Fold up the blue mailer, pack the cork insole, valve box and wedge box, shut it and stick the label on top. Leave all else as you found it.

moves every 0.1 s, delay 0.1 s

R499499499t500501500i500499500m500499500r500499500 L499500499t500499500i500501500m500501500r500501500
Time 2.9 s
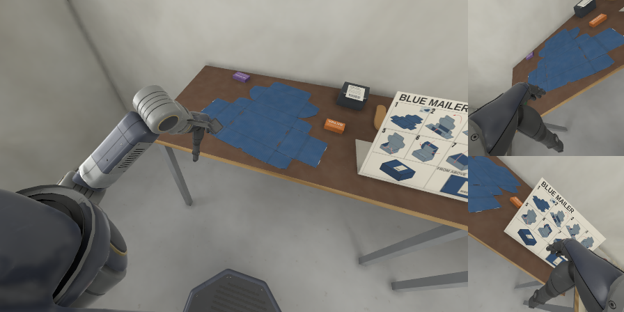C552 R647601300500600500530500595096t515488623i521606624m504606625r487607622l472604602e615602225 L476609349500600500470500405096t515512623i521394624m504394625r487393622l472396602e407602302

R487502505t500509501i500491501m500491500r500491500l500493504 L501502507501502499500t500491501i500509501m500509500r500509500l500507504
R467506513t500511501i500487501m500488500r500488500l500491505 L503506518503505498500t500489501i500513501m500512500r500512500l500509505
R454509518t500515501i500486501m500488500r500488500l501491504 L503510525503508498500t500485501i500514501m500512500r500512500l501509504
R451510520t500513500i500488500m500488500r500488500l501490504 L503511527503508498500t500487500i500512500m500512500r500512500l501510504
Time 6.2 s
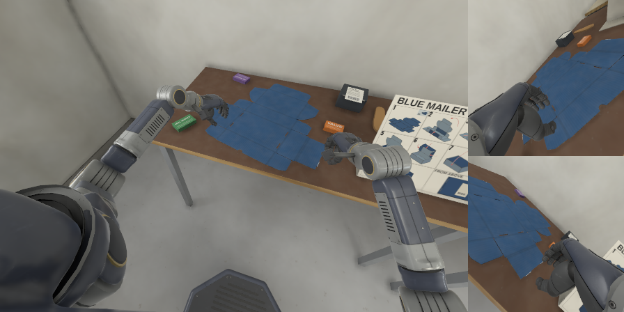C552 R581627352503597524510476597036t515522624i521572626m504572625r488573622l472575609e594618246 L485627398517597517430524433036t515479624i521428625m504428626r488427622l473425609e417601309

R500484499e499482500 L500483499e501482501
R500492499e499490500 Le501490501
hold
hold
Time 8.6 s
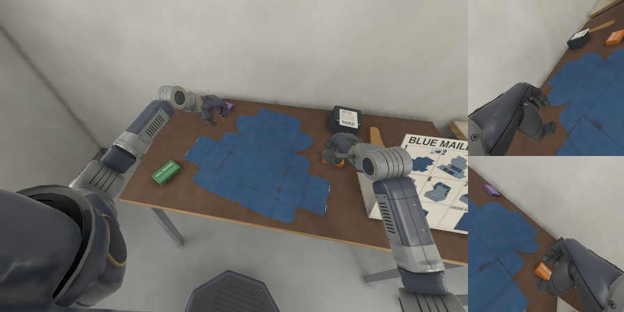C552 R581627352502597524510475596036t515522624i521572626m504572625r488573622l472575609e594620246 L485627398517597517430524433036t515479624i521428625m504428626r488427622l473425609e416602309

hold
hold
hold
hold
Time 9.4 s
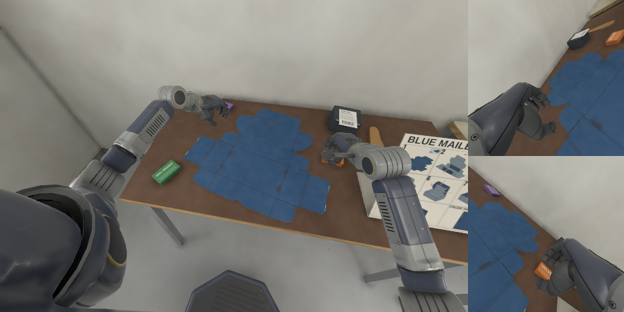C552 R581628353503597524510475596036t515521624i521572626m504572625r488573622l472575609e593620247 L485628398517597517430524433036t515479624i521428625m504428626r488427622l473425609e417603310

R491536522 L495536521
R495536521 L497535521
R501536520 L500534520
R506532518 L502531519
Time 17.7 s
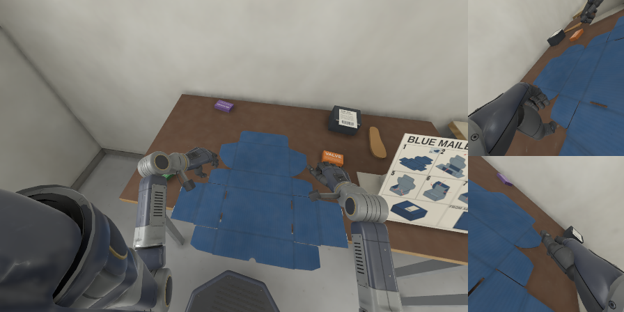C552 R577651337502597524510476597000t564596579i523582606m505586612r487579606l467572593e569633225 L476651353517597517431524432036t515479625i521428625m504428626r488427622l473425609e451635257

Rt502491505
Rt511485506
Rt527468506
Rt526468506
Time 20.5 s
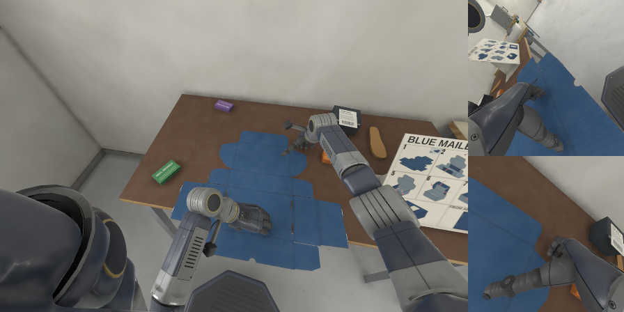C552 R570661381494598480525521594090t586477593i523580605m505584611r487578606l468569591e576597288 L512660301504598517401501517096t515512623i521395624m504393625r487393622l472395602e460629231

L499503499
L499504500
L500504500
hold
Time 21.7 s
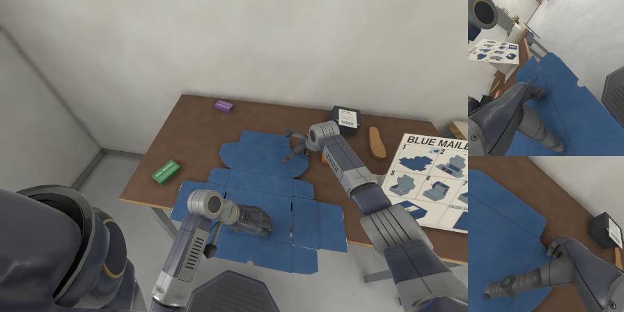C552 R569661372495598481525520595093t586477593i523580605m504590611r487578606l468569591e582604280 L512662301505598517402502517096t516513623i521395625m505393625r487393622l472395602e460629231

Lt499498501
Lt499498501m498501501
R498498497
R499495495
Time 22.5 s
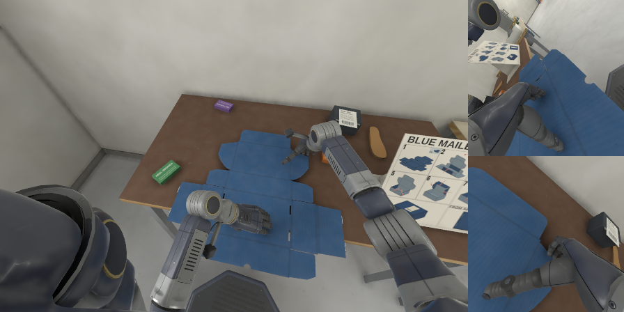C552 R569658370494598481525520595091t586477593i523580605m504585611r487578606l468569591e584605278 L511660303506597523402502518096t515511623i521395625m503394626r487393622l472395602e460628229

R500493496 L502493522515500496500
R500497498500500499500 L503498526515500496500
L503503524513500497500
L503508517510500497500
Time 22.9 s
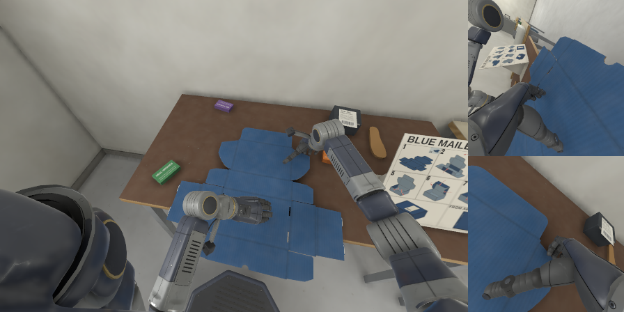C552 R569656369495598482526519595091t586477593i523580605m504585611r487578606l468569591e585606277 L513656315512588546402503519096t515512623i521395625m504394625r487393622l472395602e460628229

L502513510507499498500
L501516505505499499500
R499487493504499499500 L500513502
R498468485509496498500
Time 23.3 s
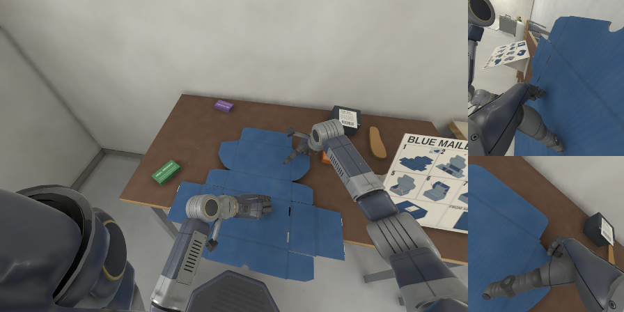C552 R569655369495598482526518595091t586477593i523580605m504585611r487578606l468569591e586607276 L514662320514583554402504519096t514513622i520395624m504394625r487393622l472395602e460627227

R497459476513494497500 L499505500t502499501
R496461471516493497500
R495465466516492497500e511520460 Lt504498501i502499500
R494466461513490497500
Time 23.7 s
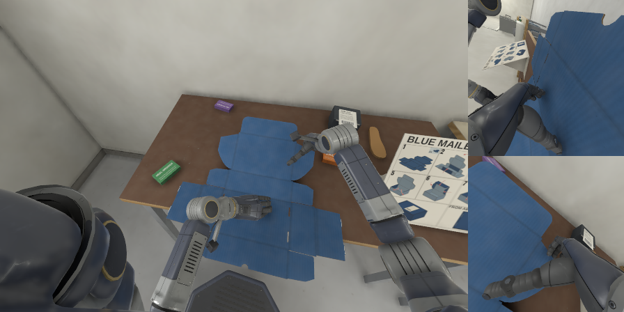C552 R568640361500600501519500598093t586477593i523580605m504589612r487578606l468569591e591613265 L514662320514583555402504518096t512514622i520394624m504394625r487393622l472395602e460627228

R493469456509488498500 Lt505497501
R492473453505486499500 Lt506497501
R492479450503485499500 Lt506496502i502502501
R492485447502484499500e495513460
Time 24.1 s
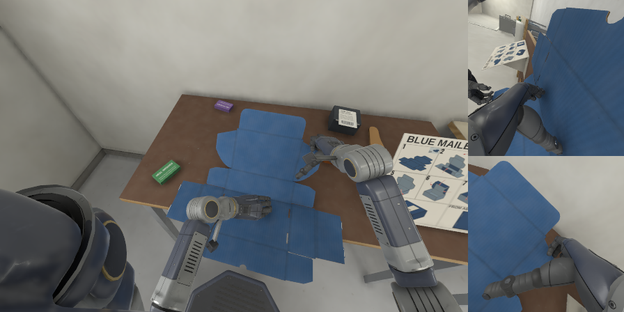C552 R566626344502598517502483598094t586477593i523580605m504590612r487578606l468569591e592620248 L514662320513583555402504518096t513514622i521392623m504394625r487393622l472395602e460627228

R493491448501483499500e491512458 Lt507495502i502503501
R494496450500482499500e484512460 Lt507495502
R494502454499482499500e479511464 Li502504501
R495507458498481499500 Lt507494502i501504502
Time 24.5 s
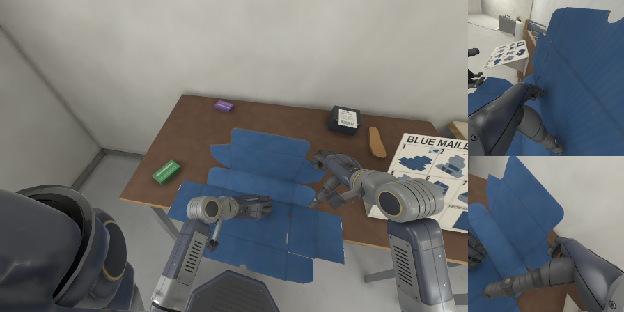C552 R563621319498598521474479594092t586477593i523580605m504587612r487578606l468569591e584628226 L514662320513582555402504519096t513514622i521392623m504394625r487393622l472395602e460627228

R496511460498481499500 Li501505502
R497514462498481499500 Lt508494502i501506502
R498507482499490499500 Li501506502
R501495510500505500500 Lt508493502i501506502
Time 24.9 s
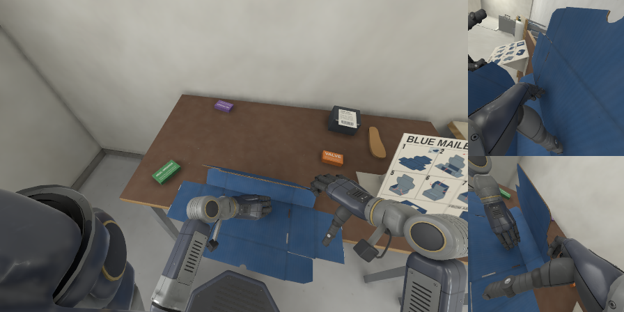C552 R561626303494598519450481584092t586477593i523580605m504586611r487578606l468569591e572631217 L514662321513582555402503519096t514514622i521392623m504394625r487393622l472395602e460627229

R504490529500515500500 Li501507502
R504490536500518501500 Lt509493503
R504492539500518501500 Lt509492503i501507503
R504495541501517501500 Li501508503
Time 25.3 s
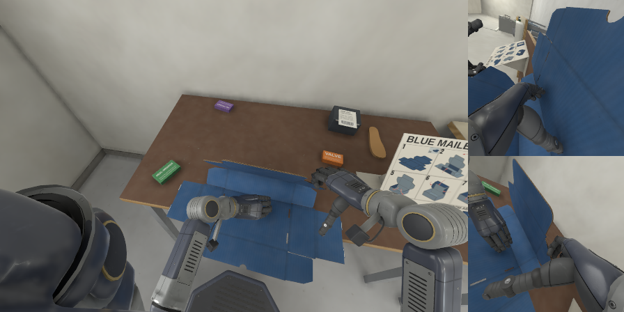C552 R563622315497598519468481593091t586477593i523580605m504585611r487578606l468569591e585627227 L514662321513582555402503519096t514514622i521393623m504394625r487393622l472395602e460627229

R504499543501517500500 Lt509491503
R504504546499516500500
R505509548499515501500e514486537 Li501508502
R507514547499515501500
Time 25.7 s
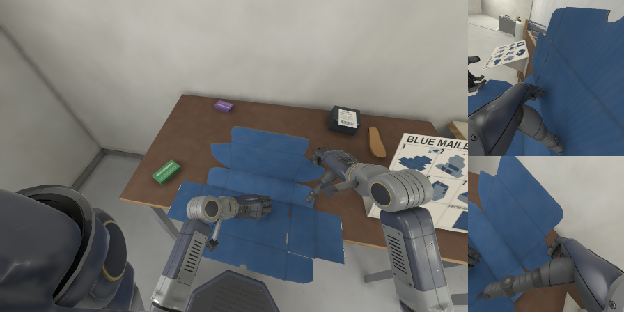C552 R565623333501598518491482598091t586477593i523580605m504585611r487578606l468569591e592622242 L514662321513582555402503519096t515513623i521393624m504394625r487393622l472395602e460627229

R515516539498513501500 L499498500496500500500t509491503i501508502
R524515529499510501500 L499486499492500501500e498507517
R535511517500507501500 L500476498490500502500e494510526
R544506504500505500500 L499471498490500502500t499501500i499496499
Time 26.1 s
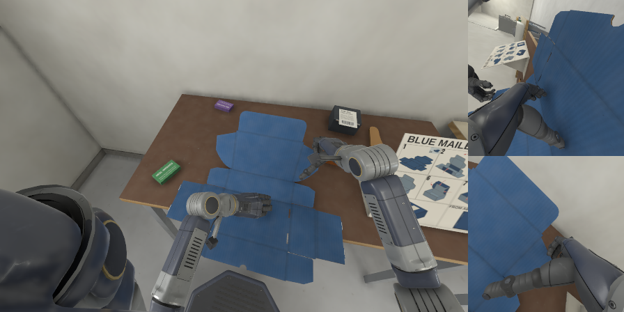C552 R573630348501599514507486599091t586477593i523580605m504584611r487578606l468569591e594619248 L514658320512586549402503519093t523506625i522401626m504394625r487393622l472395602e459630234

R536502497 L499478498493500502500t493506498i499494498
R516500497 L499490498497500501500t493507498i499494499
R502499499501500500500 Lt495505498
hold
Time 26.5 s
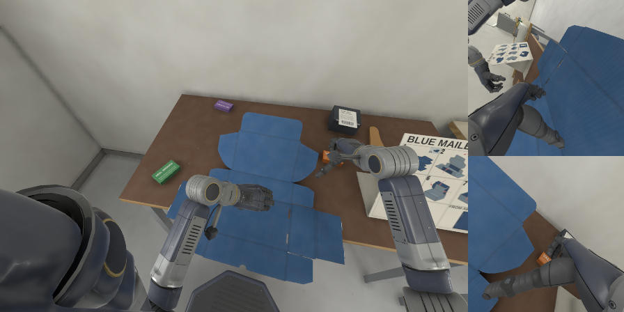C552 R585631348502599514511486598091t586477593i523580605m504584611r487578606l468569591e595619246 L514651319510591541402503519096t517511624i521395624m504394625r487393622l472395602e455632242

hold
hold
hold
R499499500
hold
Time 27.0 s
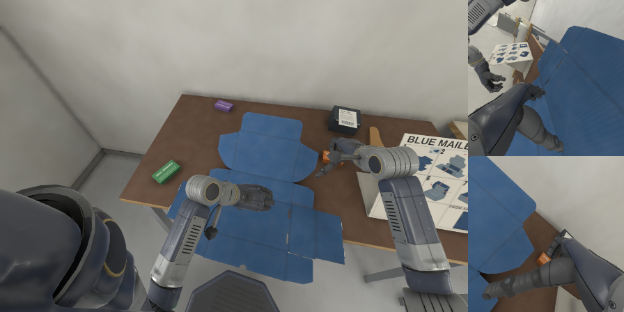C552 R585631348502599514511485598091t586477593i523580605m504584611r487578606l468569591e595619246 L514651319510591541402503519096t516512623i521395624m504394625r487393622l472395602e456632242

hold
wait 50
B499500500
B492498501
B479495504
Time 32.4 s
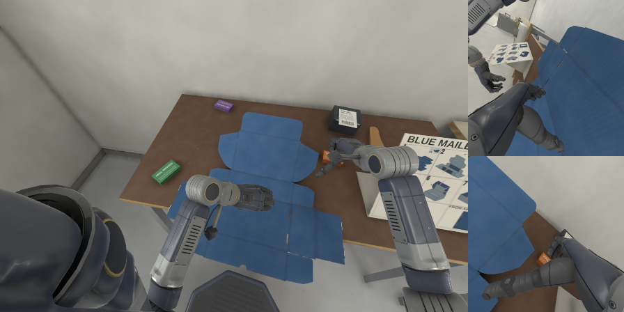C552 R585631347502599514511486598091t586477593i523580605m504584611r487578606l468569591e595619245 L514651319510591541402503519096t516512623i521395624m504394625r487393622l472395602e456632240

B464491506
B452489508
B446487509
B445487509
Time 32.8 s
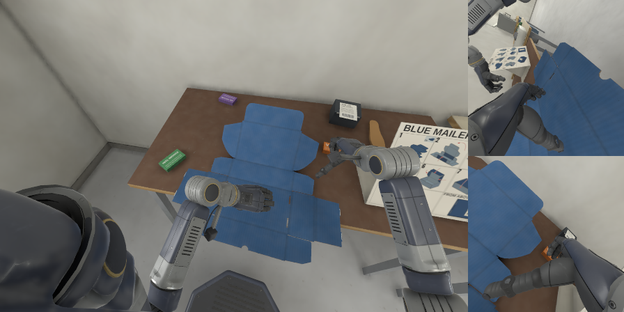C552 R584631347502599515511485598091t586477593i523580605m504584611r487578606l468569591e595619245 L514650318511590541402503519096t516512623i521395624m504394625r487393622l472395602e456632241

B449488508
R500502503 B458490507
B470493505
B485497503
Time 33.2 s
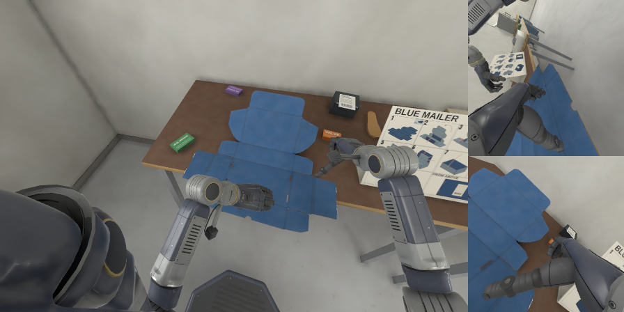C552 R585631349502599515511485598091t586477593i523580605m504584611r487578606l468569591e595619248 L514650320510590542402503519096t516512623i521395624m504394625r487393622l472395602e456633244

hold
hold
hold
hold
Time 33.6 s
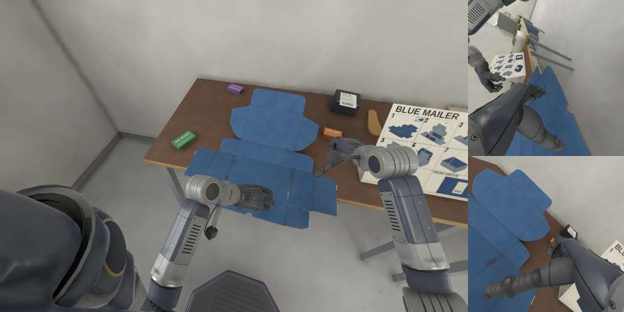C552 R585632348502599514511486598091t586477593i523580605m504584611r487578606l468569591e595619245 L514651319510591541402503519096t516512623i521395624m504394625r487393622l472395602e456632241

hold
hold
hold
hold
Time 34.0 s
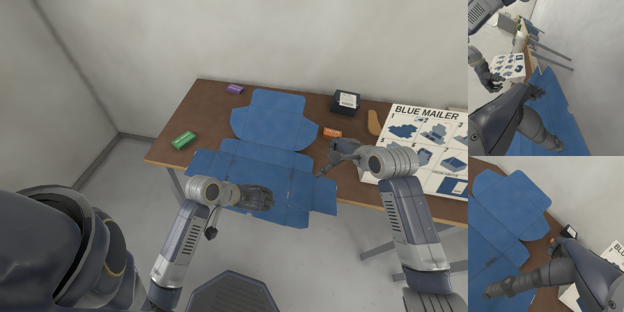C552 R585631348502599515511485598091t586477593i523580605m504584611r487578606l468569591e595619246 L514651319510590541402503519096t516512623i521395624m504394625r487393622l472395602e456632242

hold
hold
hold
hold
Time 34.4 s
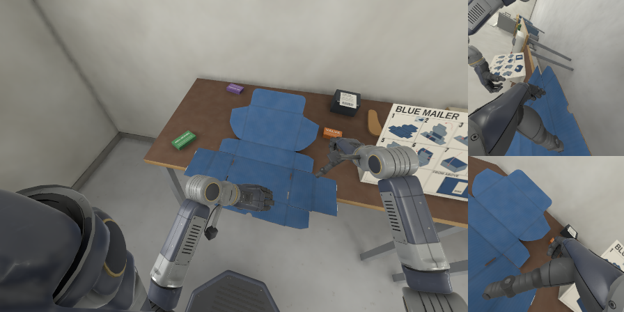C552 R585631348502599514511485598091t586477593i523580605m504584611r487578606l468569591e595619246 L514651319510590541402503519096t516512623i521395624m504394625r487393622l472395602e456632242

hold
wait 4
Rt496500504i500502505m500500501
Rt479500516i499509515m500504505r500503504l500500501
Rt453504526i499518519m500510509r500511510l500506508
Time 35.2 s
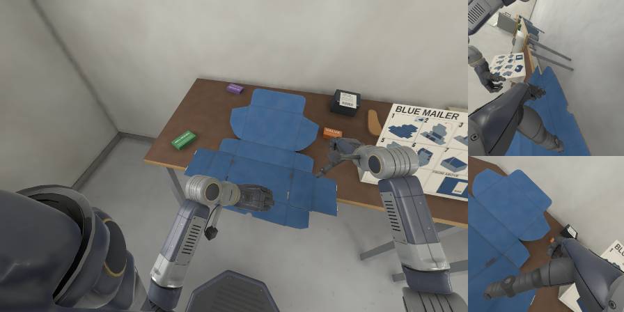C552 R585631348502599514511485598091t581478599i523584611m504585613r487579607l468569591e595619246 L514651319510590541402503519096t516512623i521395624m504394625r487393622l472395602e456632242

Rt445507524i498522513m500517512r501517513l500519514
Rt453508514m500516509r501521511l500531510
Rr501518506l503526503
Rm500505501r500510502
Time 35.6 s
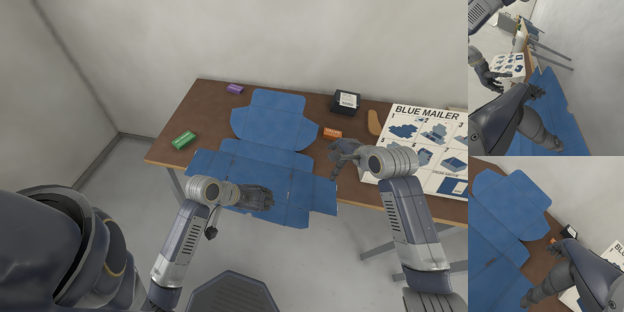C552 R585631348502599514511485598096t525485622i521606624m504603625r487600621l467595605e595619246 L514651319510590541402503519096t516512623i521395624m504394625r487393622l472395602e456632242

Rt493502500l505503499
Rt496501500l503501500
Rl501501499
Rl500502499
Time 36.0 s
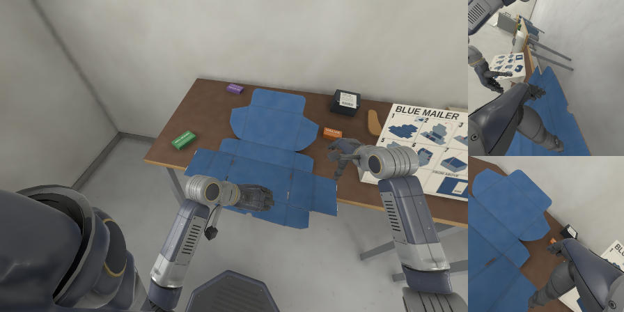C552 R585631348502599514511485598096t516488623i521606624m504606625r487606621l472603603e595619246 L514651319510590541402503519096t516512623i521395624m504394625r487393622l472395602e456632242

hold
hold
Re493504502
Re483510504
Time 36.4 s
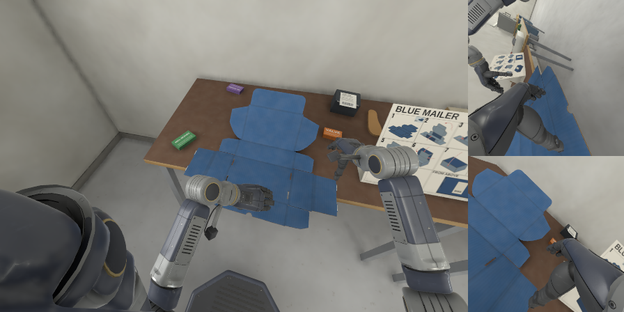C552 R585631348502599514511485598096t515488623i521606624m504606625r487606621l472604602e594619246 L514651319510590541402503519096t516512623i521395624m504394625r487393622l472395602e456632242

Re477513505
Re477512506
Re478510506
Re478508506
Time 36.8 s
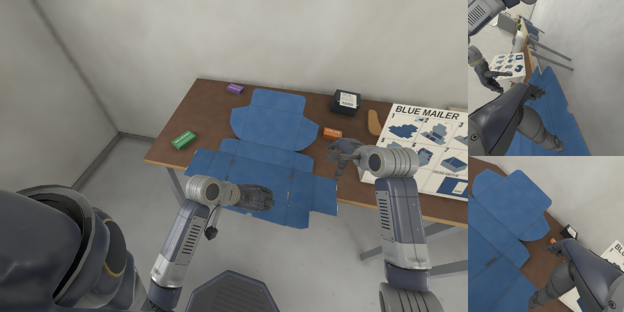C552 R585631348501599514511485598096t515488623i521606624m504606625r487606621l472605602e584625248 L514651319510591541402503519096t516512623i521395624m504394625r487393622l472395602e456632242

Re479507506
Re480506506
Re483504505
hold
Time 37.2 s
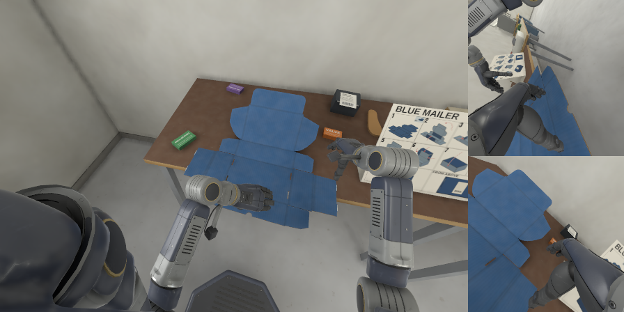C552 R584631348502599515511485598096t515488623i521606624m504606625r487606621l472605602e575627251 L514651319510590541402503519096t516512623i521395624m504394625r487393622l472395602e456632242

hold
R500500499
Rt500502501i500499500m500499500r500499500l500499500 Lt499498501i500501501m500501500r500501500l500501501
R489503489504498502500t500515501i500491501m500490500r500490500l500493504 L497499511497499500500t499485502i500513501m500509500r500509500l500507504
R473509473509495504500t500517501i500487501m500487500r500488500l500492504 L493498529493498501500t499483501i500515501m500512500r500512500l500509505
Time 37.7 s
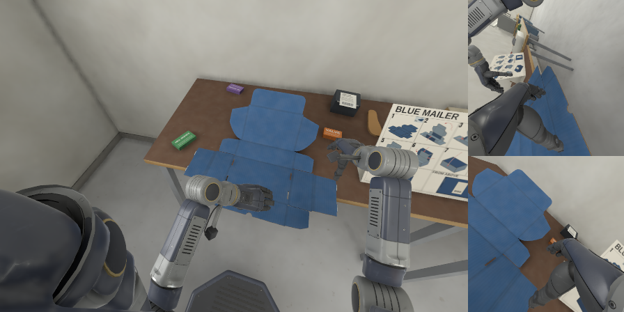C552 R583632346500599517510483598096t515491624i521603625m504604625r487604622l472603603e573629248 L513651321510591540402503518096t515509624i521398625m504396625r487396622l472397603e454633245

R462513463512492506500i500486500m500487500r500488500 L490497541491497501500i500512500m500512500r500512500l500508504
R459514462513492506500t500511500i500488500m500488500r500488500l501493503 L488497544491497501500t500491499i500510499m500512500r500512500l500510504
R460514462514492506500t500513500i500488500m500488500r500488500l501493503 L489497544490496501500t500487500i500512500m500512500r500512500l500510503
R460514461514492507500t500507500i500488500m500488500r500488500l500488503 L490496544490496501500t500492500i500512500m500512500r500512500l500509502
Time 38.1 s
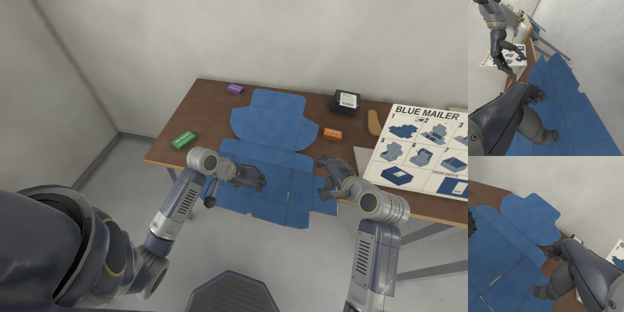C552 R566638331489593535500464593062t515510624i521586625m504587625r487587621l473593608e551634223 L509650339506596526401503513063t515491624i521415625m504412625r488412622l472410609e443632275

R461514461513492507500t500505500i500495500m500495500r500495500l500491501 L491496544491497501500t500494500i500505500m500510500r500510500l500506500
R461515461513492507500t500503500i500496500m500495500r500495500l500495500 L491497543491497501500t500497500i500503500m500505500r500505500l500505500
R461516462513491507500t500504500m500499500r500497500l500495500 L496501536492497501500i500502500m500501500r500503500l500505500
R461516462513491506500t501516498i500491499m500496499r500497500l500496500 L503507526494497501500t501484498i500510499m500503499
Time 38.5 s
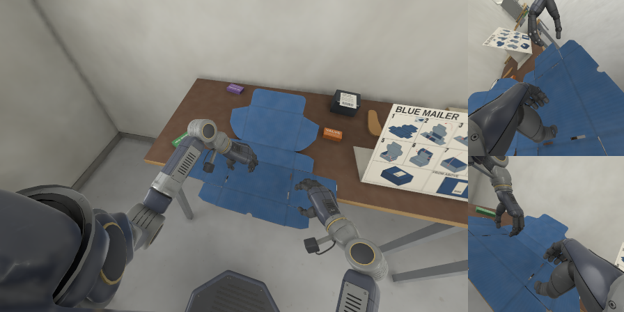C552 R550643317476584550495448585049t515515624i521579625m504580625r487580622l473584609e532628206 L506649356504599513400503508049t515485624i521422625m504421625r488421622l472417609e440626292

R466520466514492506500t500504500i500497500m500499500 L513515513497498500500t501496500i500502500m500502500
R474527474514493507500t501516497i500491499m500494499 L522523501499499500500t501486498i500507499m500506499
R486532488515494506500t499492501i500504501m500500501 L520524495t500507501i500495501m500500501
R498534503514495505500 L509518495
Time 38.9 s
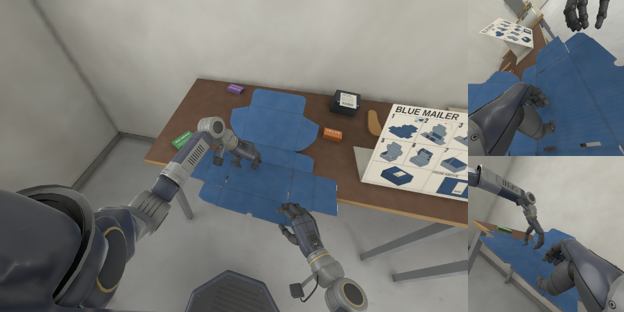C552 R536653305463569562492431572031t516527623i521571625m504576625r487578622l473580609e523618192 L513657360503600508400502506033t516474623i521428625m504425625r488422622l472420609e443622300

R506526515511497504500 L501514497
R508513522506498502500 L499513498i500498500m500499500
R505495519499500499500 L498513497t499503501
R502478513493502497500
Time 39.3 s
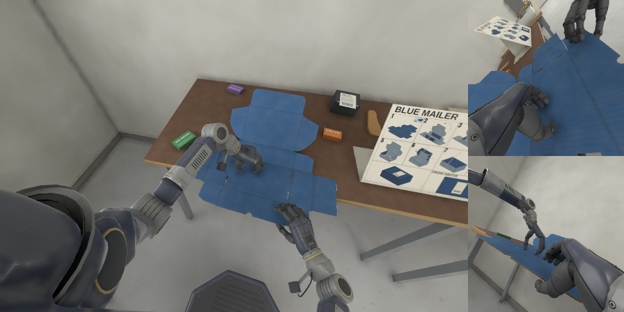C552 R538661312457559569493422562046t515516624i521577626m504578626r487578622l473580609e528625201 L514661360503600510400502505043t515481624i521423626m504423626r488422622l472420609e444623299

R500470510488502496500 Lt499504501
R500472514485503495500t499504500 L499514498t500505501
R502475517484504494500e519507500 Li501500500
R503479519484504493500t500507500e522511510 Lt500506501
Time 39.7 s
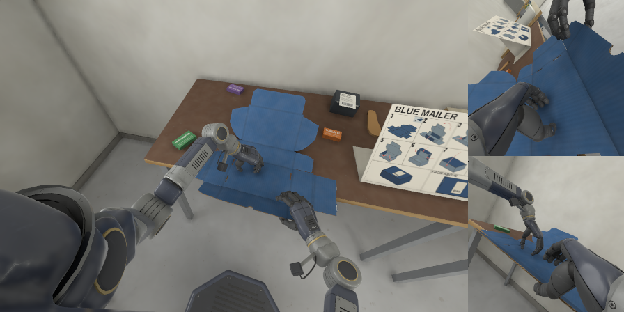C552 R539651317464573558491435576051t515511625i521577626m504578626r487578622l473580609e531625199 L514661360502599510400502505043t515482624i520423625m504423625r488422622l472420609e444623299

R503484521483504493500t500508500 Li501499500
R503488522483504493500t501510500 Lt500506501
R504493522483503492500t501511499 Li501498500
R505497522483503492500t501511499 Lt500506501
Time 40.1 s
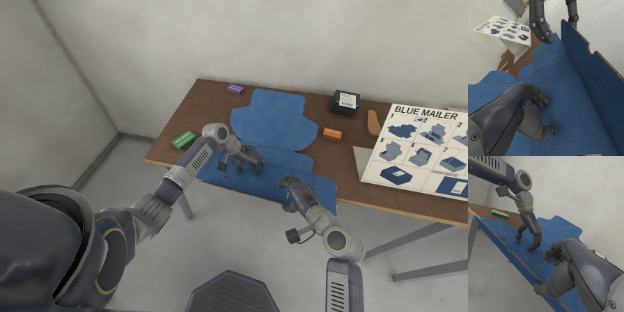C552 R540645326477590537488460591050t514512625i521577626m504578626r487578622l473580609e543632212 L514661360502599510400501505044t515482624i521424625m504423625r488422622l472420609e444623299

R505501522483503493500t501511499 Lt500507501
R504505522482502493500t501511499
R503508522482501492500
R503509522482501492500 Lt501508501i501498501
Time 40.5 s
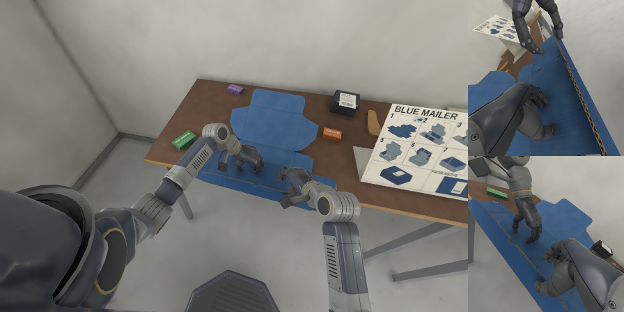C552 R543646333487598516488483598046t515516624i521577626m504578626r487578622l473580609e555635228 L514661360502599510400501505044t515482624i521423625m504423625r488422622l472420609e444623299

R504511521482500494500t500508499
R504514522482500495500
R507502513486501497500 Li500497500
R511483497494502500500t499506499
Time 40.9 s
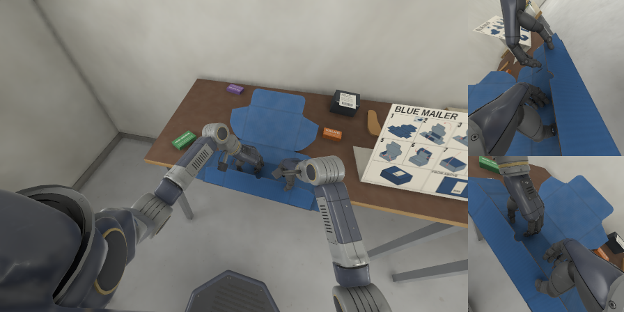C552 R545650341496599491489509599044t516518624i521577626m504578626r487578622l473580609e566630250 L514661360502599510400502505044t515483624i522424625m504423625r488422622l472420609e444623299

R521475491500505503500 Lt500508501i500496500
R532479494501509504500t498503500
R539486501501510505500t498500500
R542492507501510505500t500495501 Lt500509502
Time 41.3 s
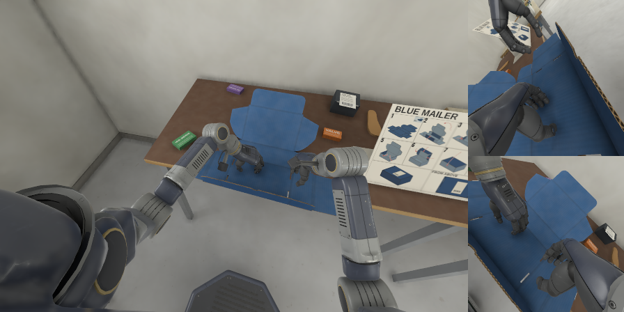C552 R558639339490599492501509600039t515523624i521577626m504578626r487578622l473580609e570629253 L514661360502600510400501505045t515483624i521423625m504423625r488422622l472420609e444623299

R543499512500507504500t500494501
R541505517499503503500 Lt500510501
R539510522498500502500t500497500 Li500501500
R537513525498498502500 Lt501509500i500502500
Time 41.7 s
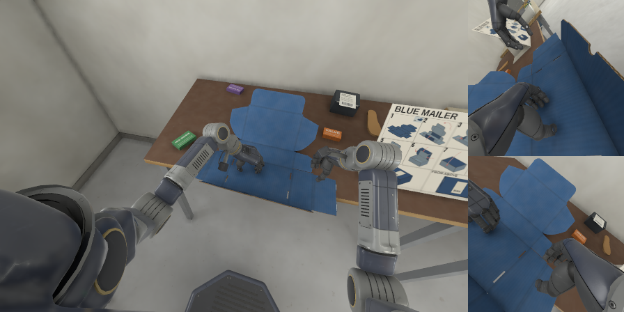C552 R576641346484598491506510599045t515517625i521577626m504578626r487578622l473580609e575625258 L514661360501600510400501505047t514484625i522420625m504423625r488422622l472420609e444623299

R537513526497498502500 L495514499i499503500
R537513525497498501500
R527509518499498500500 Lt501504500i499501500
R511504508500499500500 Lt501495500i500503500m500501500
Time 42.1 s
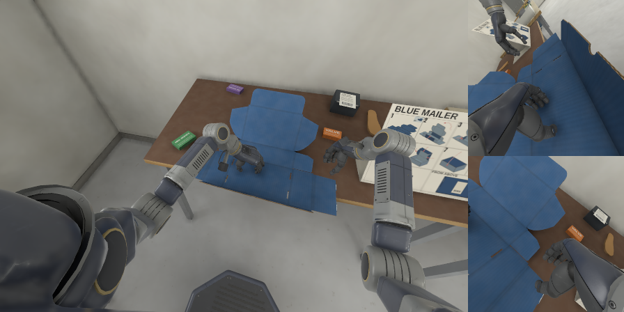C552 R591646355482597487502514599046t514516624i521577626m504578626r487578622l473580609e582617266 L514661360502600510400501505047t515484624i521421625m504423625r488422622l472420609e443623299

Lt501489498i500505499m500503499
Lt501488498i500507499
Lt501491499
Lt501494500i500505500m500499500
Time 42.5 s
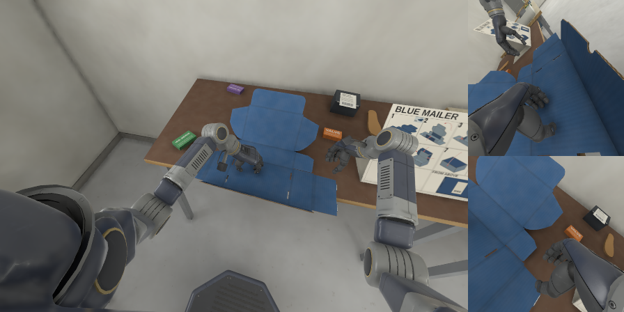C552 R592646356482598487502514599046t514516624i521577626m504578626r487578622l473580609e583617266 L514661360502600510400502505041t515480623i521422625m504426625r488422622l472420609e444623299

Lt500497500
R501501501 Lt500499501i500502501
Lt500500501
R500501501 Lm500499500
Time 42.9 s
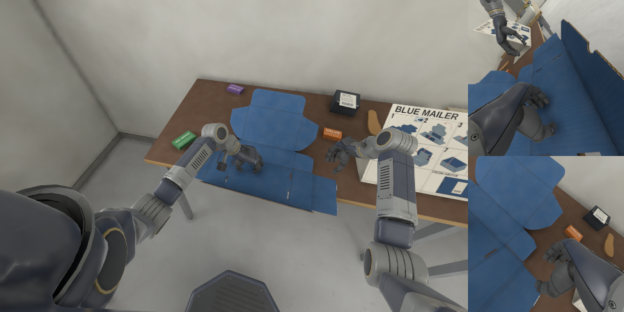C552 R592646356482598487502514599046t514516624i521577626m504578626r487578622l473580609e583617266 L514661360502600510400502505041t515481624i521424625m504425625r488422622l472420609e444623299

Lt500500501i500499500
Lt500501501
R499502504499499499500
R501511520497496498500
R501520534495493497500
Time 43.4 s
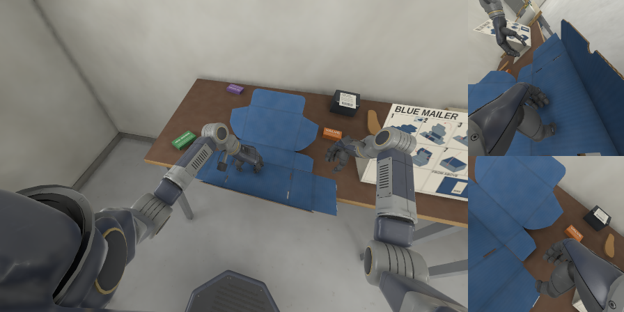C552 R592648360484597484500516599046t514516624i521577626m504578626r487578622l473580609e583614270 L514661360502600510400501505042t515481624i521424625m504424625r488422622l472420609e444623299

R493524533494492496500
R484523525495492495500 Lt500502500
R479518516495493495500
R477512508495494496500
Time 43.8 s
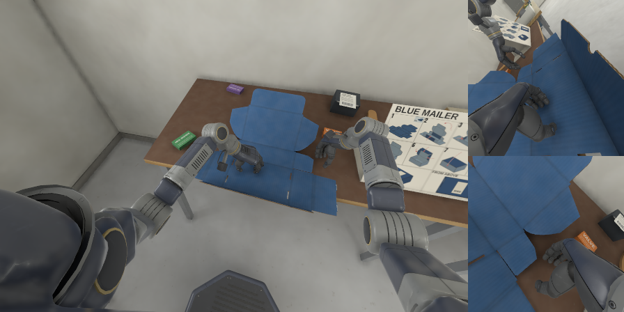C552 R588657369491596475491524597046t514516624i521577626m504578626r487578622l473580609e582605281 L514661360502600510400501505042t515481624i521425625m504424625r488422622l472420609e444623299

R482505500495497498500 Lm500499501
R489501494496500500500 Lt500501501
R495497492497500502500
R497494491498498503500
